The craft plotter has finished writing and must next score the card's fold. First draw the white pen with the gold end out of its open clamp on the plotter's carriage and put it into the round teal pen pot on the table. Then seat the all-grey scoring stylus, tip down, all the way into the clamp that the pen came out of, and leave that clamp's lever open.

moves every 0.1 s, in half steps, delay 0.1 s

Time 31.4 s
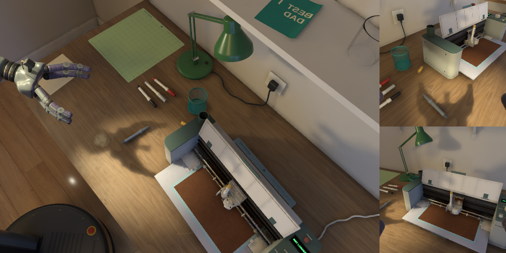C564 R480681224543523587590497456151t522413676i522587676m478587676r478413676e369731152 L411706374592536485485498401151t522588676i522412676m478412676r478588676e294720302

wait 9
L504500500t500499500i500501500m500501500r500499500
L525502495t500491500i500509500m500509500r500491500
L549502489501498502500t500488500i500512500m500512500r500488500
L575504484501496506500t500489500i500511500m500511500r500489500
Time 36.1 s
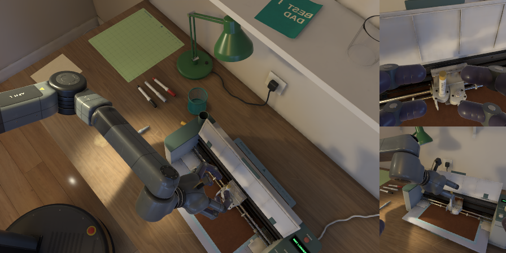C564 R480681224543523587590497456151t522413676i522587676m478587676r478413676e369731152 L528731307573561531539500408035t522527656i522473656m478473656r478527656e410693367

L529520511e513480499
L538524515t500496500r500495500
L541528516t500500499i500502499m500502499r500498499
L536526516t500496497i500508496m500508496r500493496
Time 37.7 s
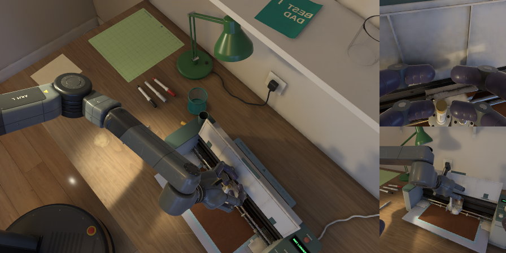C564 R480681224543523587590497456151t522413676i522587676m478587676r478413676e369731152 L542741312573561531539500408014t522516656i522483656m478483656r478518655e415691363

Lt500497500i500505500m500505500r500495500
Lt500497500i500505500m500501500r500500501
Lt500496500i500505500m500499500r500501500
Lt500496500i500505500
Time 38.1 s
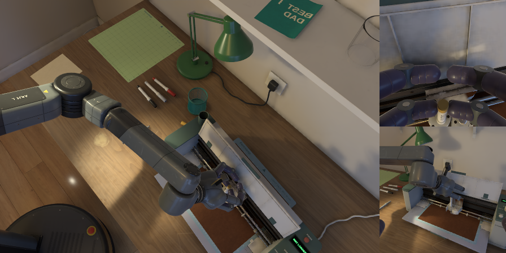C564 R480681224543523587590497456151t522413676i522587676m478587676r478413676e369731152 L542741312573561531539500408005t522513656i522488656m478486656r478515656e415691363

Lt500496500i500504500
Lt500496500
Lt500500499i500502499m500503499r500497499
Lt500500498i500503497m500504498
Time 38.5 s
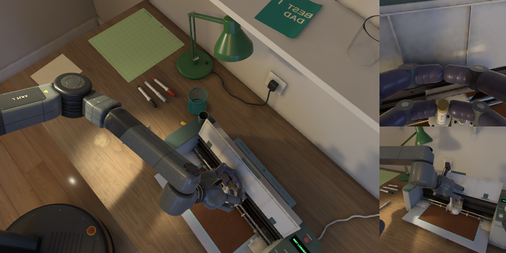C564 R480681224543523587590497456151t522413676i522587676m478587676r478413676e369731152 L542741312573561531539500408000t522508657i522492657m478485656r478516656e415691363

Lt500499498i500504497m500505498r500496498
hold
Li500503499
hold
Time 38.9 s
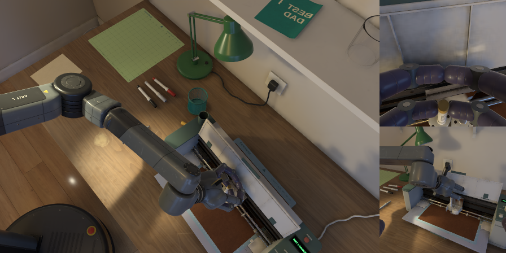C564 R480681224543523587590497456151t522413676i522587676m478587676r478413676e369731152 L542741312573561531539500408000t522509655i522493655m478487656r478515656e415691363

L500498500
L500484500
L500470500
L500462500
L500460500
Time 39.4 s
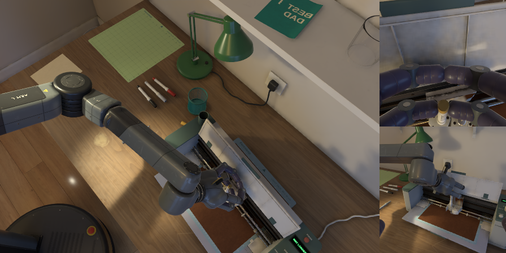C564 R481681224543523587590497456151t522413676i522587676m478587676r478413676e369731152 L542738312573561531539500408000t522509656i522493656m478487656r478515656e415690364

L501460502
L497460504499500503500t500499499
L483454511498500508500i500502499
L469446522495498512500
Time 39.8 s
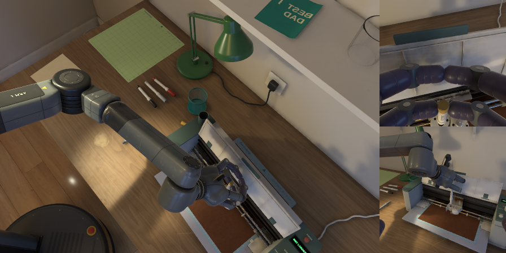C564 R480681224543523587590497456151t522413676i522587676m478587676r478413676e369731152 L542729313572562531539500408000t522509656i522493656m478487656r478515656e416687365

L450442537494498515500
L437444548495498516500
L433446557495498516500
L434450562494498517500
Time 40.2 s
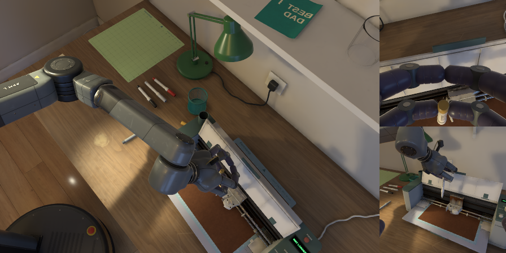C564 R480681224543522587590497457151t522413676i522587676m478587676r478413676e369731152 L531717320566569529540501408000t522509655i522493656m478487656r478515656e410681373

L437456571495498516500
L442462577495498516500
L449470585495498516500
L457476592496498514500
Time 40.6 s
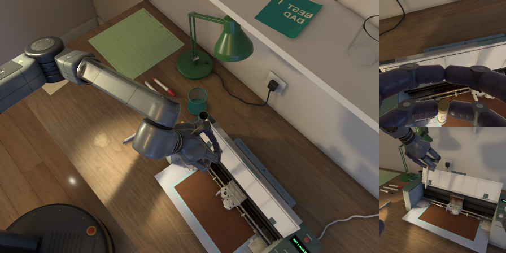C564 R480681224543522587590497457151t522413676i522587676m478587676r478413676e369731152 L517707335557577527541502409000t522509655i522493656m478487656r478515656e399673384

L470486599497498511500
L479494603498498508500
L491502603497498506500
L500508603
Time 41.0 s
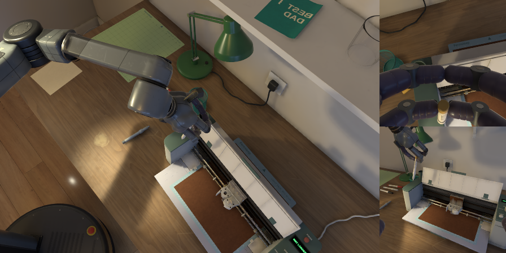C564 R480681224543522587590497457151t522413676i522587676m478587676r478413676e369731152 L510704357551582526541503409000t522509655i522493656m478487656r478515656e386667392

L508516601
L512520601502500499500
L517524598502500495500
L524528597502500492500
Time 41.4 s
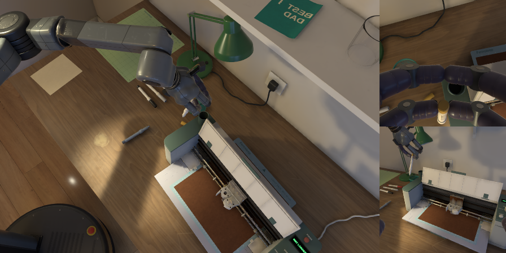C564 R480681224543523587590497456151t522413676i522587676m478587676r478413676e369731152 L511707379549583525542503409000t522509655i522493656m478487656r478515656e378663395

L526532593502502492500
L529536589503502489500
L527540583504502486500
L525540571505502484500
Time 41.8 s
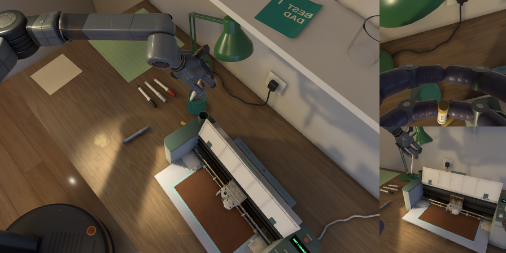C564 R480681224543523587590497456151t522413676i522587676m478587676r478413676e369731152 L518714400554580526541502409000t522509655i522493656m478487656r478515656e376664395

L516536550505500484500
L509530529504500486500
L505522513504502491500
L504516503
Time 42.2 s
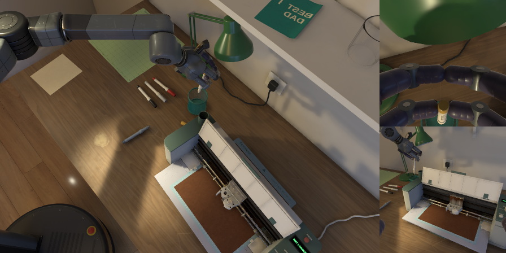C564 R480681224543523587590497456151t522413676i522587676m478587676r478413676e369731152 L522722413562573528541500409000t522509655i522493656m478487656r478515656e375665395

hold
L499502498
hold
hold
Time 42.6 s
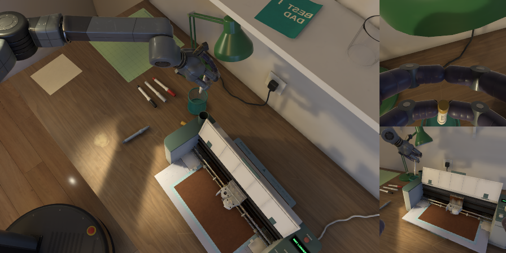C564 R480681224543523587590497456151t522413676i522587676m478587676r478413676e369731152 L523724413564572528540500408000t522509655i522493656m478487656r478515656e375665395

hold
hold
L502518499
L502538499
L502554499
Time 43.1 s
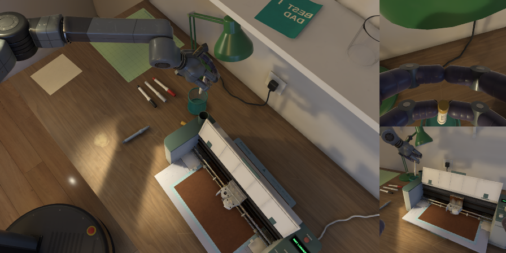C564 R480681224543523587590497456151t522413676i522587676m478587676r478413676e369731152 L523727413564572528540500408000t522509655i522493656m478487656r478515656e375665395

L501560502
L501564502
L502562499
L500556500
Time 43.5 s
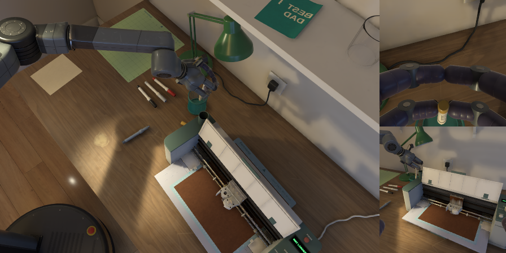C564 R480681224543523587590497456151t522413676i522587676m478587676r478413676e369731152 L523739413564572528540500408000t522509655i522493656m478487656r478515656e377669394

L500544500
L500532500
L500520500
L500510500
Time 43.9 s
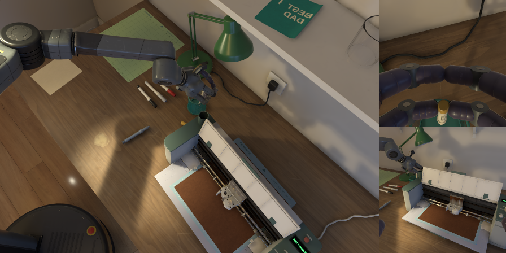C564 R480681224543523587590497456151t522413676i522587676m478587676r478413676e369731152 L523750413564572528540500408000t522509655i522493656m478487656r478515656e379673393

hold
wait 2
Lt500501500i500499499m500502499r500498499
Lt500508501i500491500m500496500r500503500
Lt500515502i500483500m500489500r500509500
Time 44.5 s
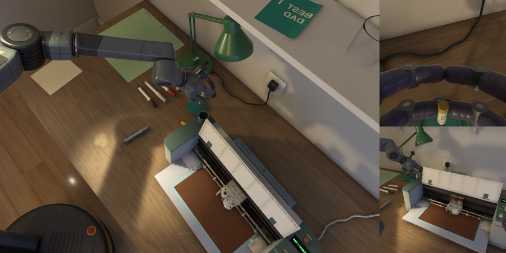C564 R480681224543523587590497456151t522413676i522587676m478587676r478413676e369731152 L523750413564572528540500408000t522510656i522492655m478487656r478515656e379673393

Lt500515500i500482501m500488500r500511500
hold
hold
Lm500498500
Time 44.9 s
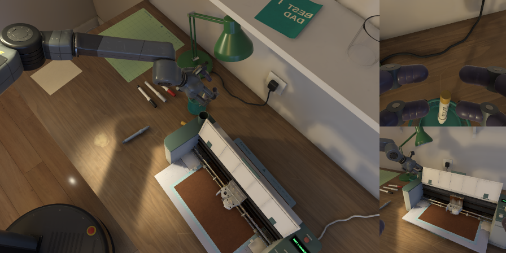C564 R480681224543523587590497456151t522413676i522587676m478587676r478413676e369731152 L523750413564572528540500408031t522526656i522475656m478476656r478525656e379673393

Li500500499
Lt500499500i500501500
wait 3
L491484496
L482468492497498499500
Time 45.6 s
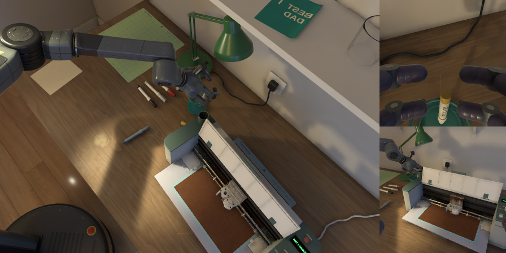C564 R480681224543523587590497456151t522413676i522587676m478587676r478413676e369731152 L523750413564572528540500408032t522526656i522474656m478474656r478526656e379673393

L479462491495486498500
L483468489488474500500
L483478486481458499500
L481488483477446496500
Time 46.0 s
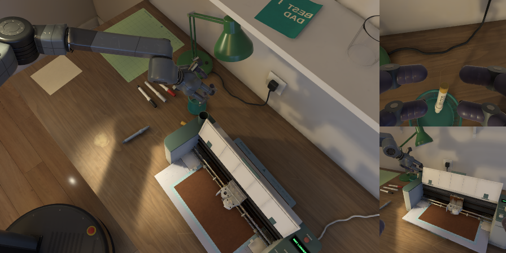C564 R480681224543522587590497456151t522413676i522587676m478587676r478413676e369731152 L519743411562572531549495413032t522526656i522474656m478474656r478526656e376669395

L480494481478440494500
L478496480480438493500
L476500477482438492500
L474502473484438491500e526512490
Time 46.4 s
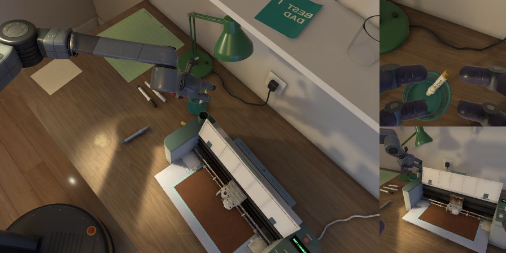C564 R480681224543523587590497456151t522413676i522587676m478587676r478413676e369731152 L513741407547576544583478449032t522526656i522474656m478474656r478526656e378671394

L471506473485438490500
L467510473489438488500
L464512472490438485500
L460512469490438482500
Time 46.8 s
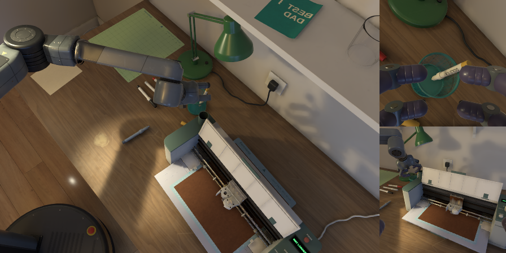C564 R481681224543523587590497456151t522413676i522587676m478587676r478413676e369731152 L507743403533578553594467489032t522526656i522474656m478474656r478526656e383673392

L453516469490438482500
L451520465492438482500
L447520465493440479500
L440522462490440478500
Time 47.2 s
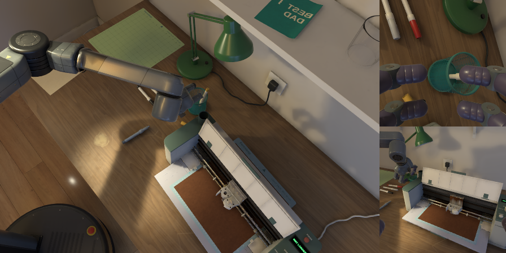C564 R480681224543523587590497456151t522413676i522587676m478587676r478413676e369731152 L495746395517578560579453540032t522526656i522474656m478474656r478526656e385677390

L433524461489440476500
L429524462488442475500
L424526462484444475500
L421526461481444474500
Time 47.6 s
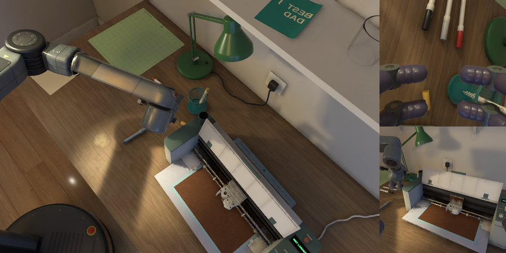C564 R480681224543523587590497457151t522413676i522587676m478587676r478413676e369731152 L480751387507582558543446572032t522526656i522474656m478474656r478526656e381677391

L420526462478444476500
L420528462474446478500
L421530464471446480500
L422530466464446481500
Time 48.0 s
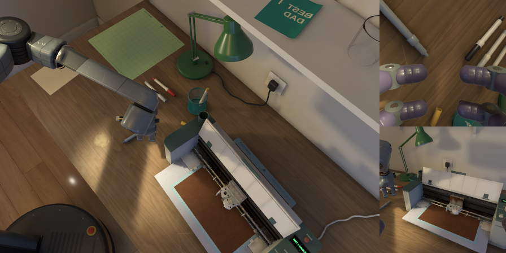C564 R480681224543522587590497457151t522413676i522587676m478587676r478413676e369731152 L462758378502590544498456590032t522526656i522474656m478474656r478526656e372670395

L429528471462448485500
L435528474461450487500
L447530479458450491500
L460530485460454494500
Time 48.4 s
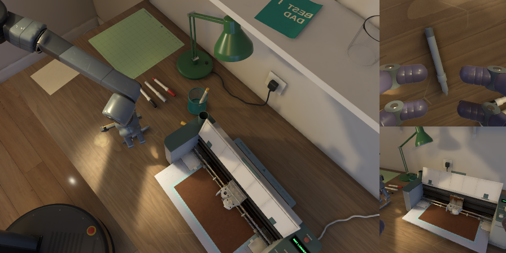C564 R480681224543522587590497457151t522413676i522587676m478587676r478413676e369731152 L448764371500597523463479590032t522526656i522474656m478474656r478526656e362653398

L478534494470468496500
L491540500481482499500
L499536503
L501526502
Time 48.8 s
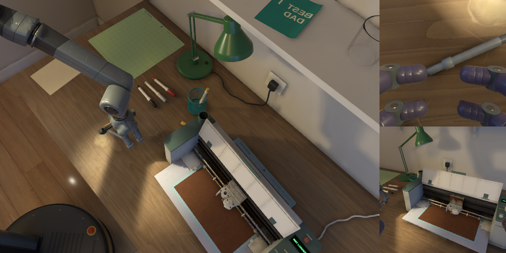C564 R480681224543522587590497456151t522413676i522587676m478587676r478413676e369731152 L442771369500600501440499580032t522526656i522474656m478474656r478526656e359647398

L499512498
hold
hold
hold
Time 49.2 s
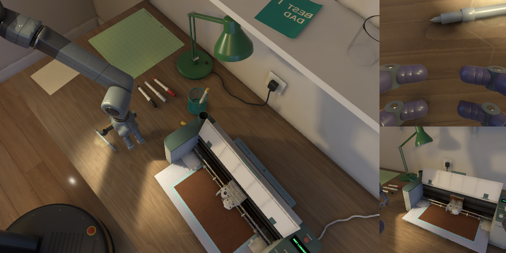C564 R480681224543523587590497457151t522413676i522587676m478587676r478413676e369731152 L443775369500600500440500580032t522526656i522474656m478474656r478526656e360649398

L492500502500512500500
L482500501500524500500
L478500501500530500500
L475500500500534500500
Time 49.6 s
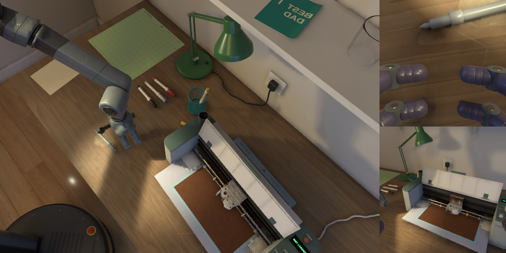C564 R480681224543523587590497456151t522413676i522587676m478587676r478413676e369731152 L440775369500600500450500587032t522526656i522474656m478474656r478526656e359647398

L473500501500536500500
L473500501500536500500
L473498501500536500500
L475498500498536501500
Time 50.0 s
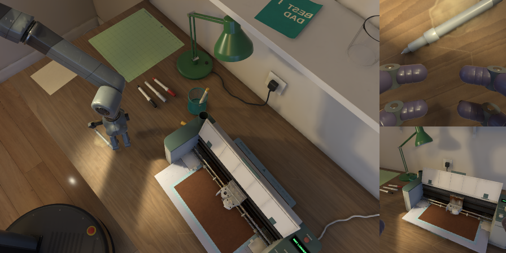C564 R480681224543523587590497456151t522413676i522587676m478587676r478413676e369731152 L434775369500600501476499597032t522526656i522474656m478474656r478526656e358642397

L473500501498536501500
L474500503500536500500e489484497
L474500503500536500500e489484497
L473500501500536500500e491482496
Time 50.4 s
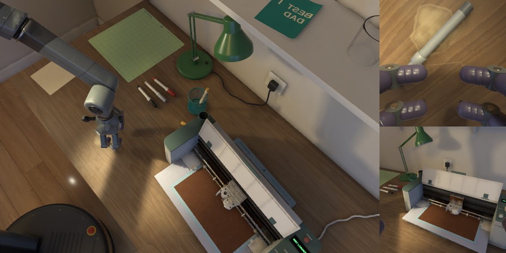C564 R480681224543523587590497457151t522413676i522587676m478587676r478413676e369731152 L428775370500600500504500600032t522526656i522474656m478474656r478526656e355637396

L471500502500536500500
L475498500500536500500
L473500501500536500500
L473500501500536500500
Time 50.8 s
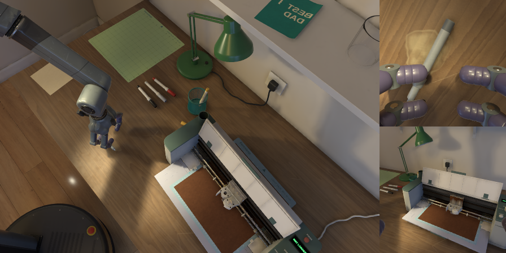C564 R480681224543522587590497456151t522413676i522587676m478587676r478413676e369731152 L422775370500600500532500595032t522526656i522474656m478474656r478526656e354633395

L473500501500536500500
L474500503500536500500
L475500500500534500500
L478500501500530500500
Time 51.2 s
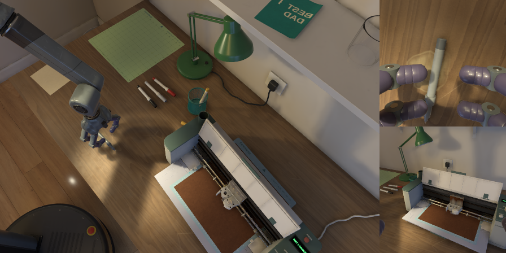C564 R480681224543523587590497456151t522413676i522587676m478587676r478413676e369731152 L417775370500600500557500582032t522526656i522474656m478474656r478526656e352628394

L485500501498522501500
L491500500500514500500
hold
hold
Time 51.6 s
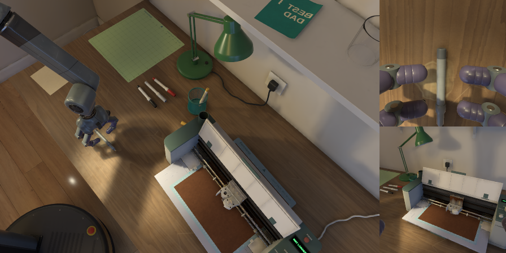C564 R480681224543523587590497456151t522413676i522587676m478587676r478413676e369731152 L414775371500600500569500573032t522526656i522474656m478474656r478526656e351626393

hold
L500502500i500501500m500501500r500499500
L498506501t500497499i500505498m500505498r500496498
L497508499t500499500i500501500m500501500r500499500
L499510498t500497499i500504498m500504498r500496499
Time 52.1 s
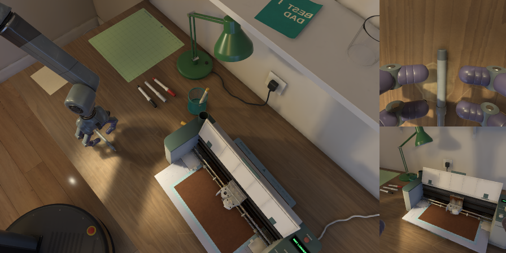C564 R480681224543523587590497456151t522413676i522587676m478587676r478413676e369731152 L413776371500600500569500572028t522524655i522477655m478476655r478524655e351626393

L499510498t500498501i500500501m500501501r500499501
L497510499t500499500i500503500m500503500r500498500
L497510499t500500501i500499501m500500501r500500501
L498510501
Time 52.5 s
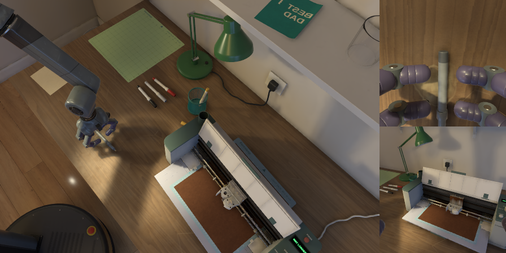C564 R480681224543523587590497456151t522413676i522587676m478587676r478413676e369731152 L413778370500600500569500573025t522523656i522478655m478478655r478523655e352628394

L500508500
L500508500
L500510500
L500510500
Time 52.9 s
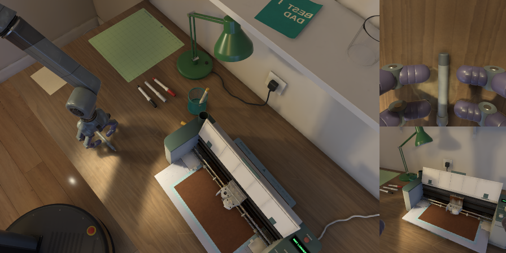C564 R480681224543523587590497456151t522413676i522587676m478587676r478413676e369731152 L413780371500600500569500572026t522523656i522477656m478478656r478523656e353630394

L499510498
L499510498
L500510500
L501508502
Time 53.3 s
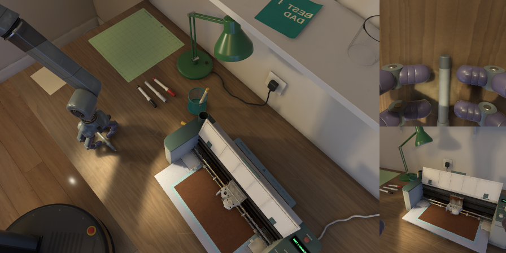C564 R480681224543523587590497456151t522413676i522587676m478587676r478413676e369731152 L413782370500600500569500573026t522523656i522477656m478478656r478523656e354632395

L500506500
L500504500
hold
hold
hold
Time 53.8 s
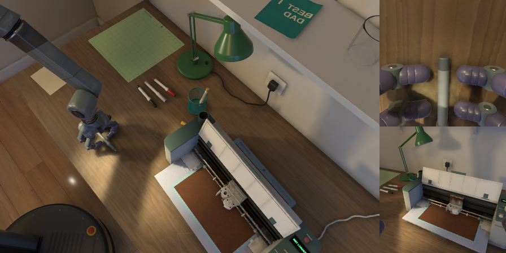C564 R480681224543522587590497456151t522413676i522587676m478587676r478413676e369731152 L413783370500600500569499573026t522523656i522477656m478478656r478523656e354633395

Lt500495500i500505500m500504500r500495500
hold
Lm500505500r500495500
Lt500497500i500504500m500504500r500495500
Li500504500m500504500r500495500
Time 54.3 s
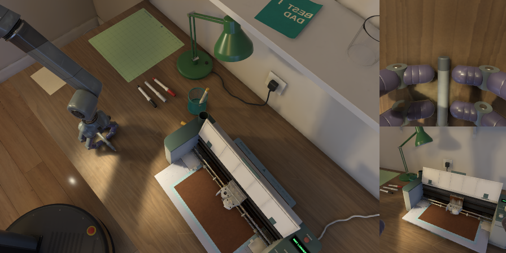C564 R480681224543523587590497456151t522413676i522587676m478587676r478413676e369731152 L413783371500600500569499573017t522518656i522482655m478482655r478518656e354633395

Lt500497501i500504501m500504501
Lt500497501i500504501m500504501r500496501
Lt500496500i500504500m500499500r500500501
Lt500501500i500501500m500501500
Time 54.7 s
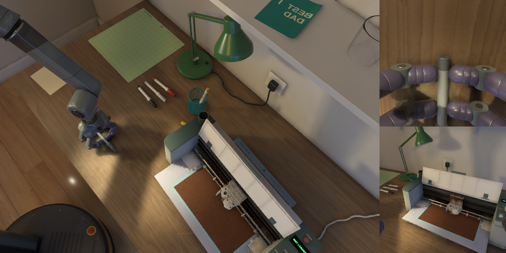C564 R480681224543522587590497456151t522413676i522587676m478587676r478413676e369731152 L413783370500600500569499573009t522515656i522486656m478486656r478514656e354633395

Lt500500498i500503498m500504498r500497498
Lt500498498i500505497m500507497r500494497
Lt500496498i500506497m500507497r500493497
hold
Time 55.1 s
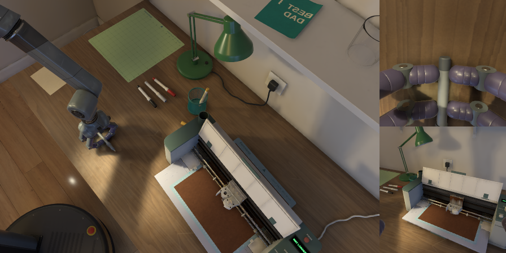C564 R480681224543523587590497456151t522413676i522587676m478587676r478413676e369731152 L413783370500600500569499573008t522515655i522487655m478486655r478514655e354633395

Lr500494497
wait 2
L500490500t500495497i500508496m500509495r500491495
L500480500m500510495r500490495
L500474500i500509495
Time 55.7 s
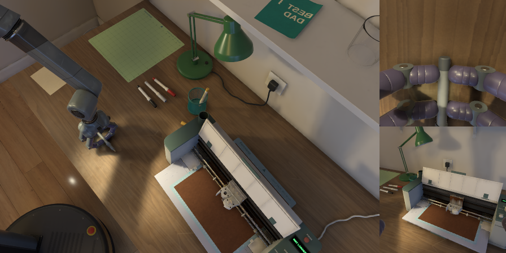C564 R480681224543523587590497456151t522413676i522587676m478587676r478413676e369731152 L413783370500600500569500573007t522514655i522488655m478487655r478513655e354632395

L501470497501502502500t500495497r500490495
L507466492507512501500
L517460486516520496500
L539452467523528496500
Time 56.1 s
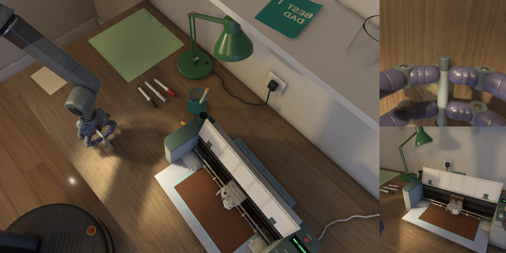C564 R480681224543523587590497456151t522413676i522587676m478587676r478413676e369731152 L413777370500600501570499571006t522514655i522488655m478487655r478513655e352627394

L558446452528532496500
L569448446530530497500
L575452445529528498500
L578456446527526499500
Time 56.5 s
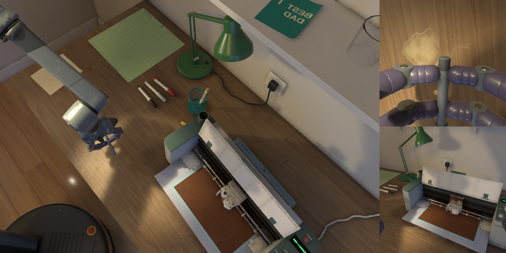C564 R480681223543523587590497456151t522413676i522587676m478587676r478413676e369731152 L425765361507598521585483550006t522514655i522488655m478487655r478513655e355632395

L576458447524524498500
L573462451524520498500
L570468452522518499500
L570470452522518499500e558632477
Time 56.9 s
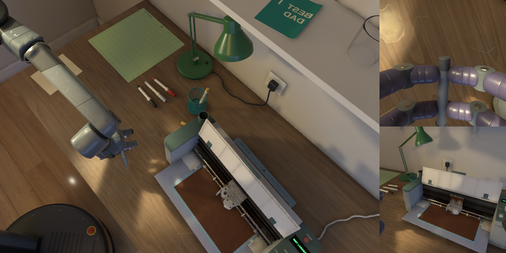C564 R480681224543523587590497456151t522413676i522587676m478587676r478413676e369731152 L440756352513593535592476532006t522514655i522488655m478487655r478513655e364657398

L574470452524520498500
L578468450524520498500
L581470448524520498500
L586470448524522498500
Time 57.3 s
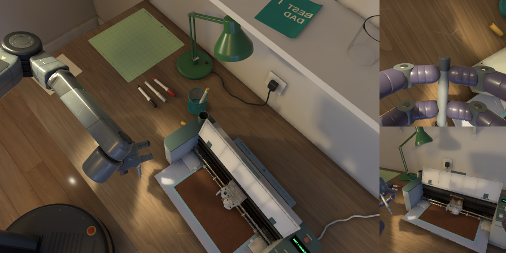C564 R480681224543523587590497456151t522413676i522587676m478587676r478413676e369731152 L456749342519586548595471514006t522514655i522488655m478487655r478513655e378683390

L587470450526522497500
L589472454525522495500
L590474455527522494500
L587476459527522494500e569500451
